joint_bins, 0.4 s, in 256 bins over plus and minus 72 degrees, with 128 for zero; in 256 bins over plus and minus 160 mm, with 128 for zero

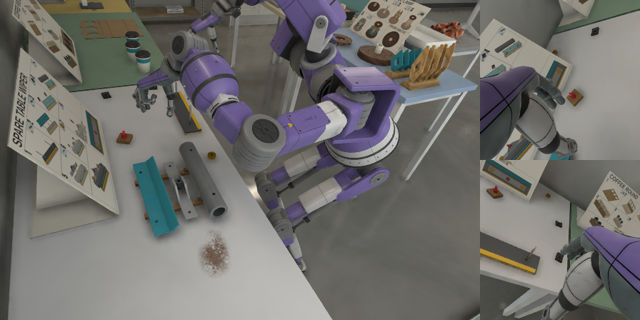R joints 60 120 -12 135 95 -51 43, 418 -316 957, 0 0 -100, 100 0 0, 96, tips 15 -12 123, 21 106 124, 4 106 125, -13 107 122. L joints 124 29 -70 100 66 -84 37, 584 27 930, 1 8 -100, -87 49 3, 58, tips 15 -10 124, 24 -81 126, 6 -84 125, -10 -40 66. Torso joints 266. Base. Camera 568 798 1428, -23 -72 -66, -97 21 11

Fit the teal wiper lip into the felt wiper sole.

128 128 128 128 128 128 128 255 128 128 128 128 128 128 128 128 128 128 128 128 124 135 131 117 154 137 60 77 128 119 128 128 136 128 128 135 128 128 128 128 129 128 128 128
